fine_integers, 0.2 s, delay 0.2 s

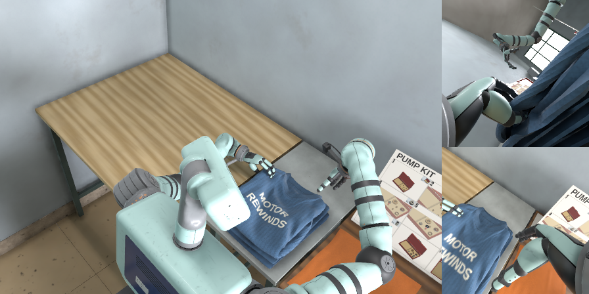R 559 -58 242, -43 25 -86, 89 -2 -45, 81, tips 13 -11 103, 18 89 104, 3 90 106. L 583 180 74, 16 -75 -64, -13 63 -77, 21, tips 12 -23 104, 18 -57 105, 4 -56 105. Base. Camera -264 -387 1174, 52 50 -69, 73 -69 5
55927,-5826,24248,-19362,-17806,2084,8060,1264,-1055,10323,1785,8909,10424,312,8988,10556,58285,18048,7424,-2863,27513,-12844,2142,1240,-2251,10434,1797,-5669,10497,366,-5638,10487,0,0,0

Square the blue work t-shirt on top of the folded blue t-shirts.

55929,-5815,24245,-19363,-17806,2087,8030,1265,-1026,10297,1753,8834,10518,316,9001,10555,58332,19043,7852,-2867,27506,-12849,3260,1240,-1525,10435,1799,-6356,10501,357,-6380,10491,-10,-1,1
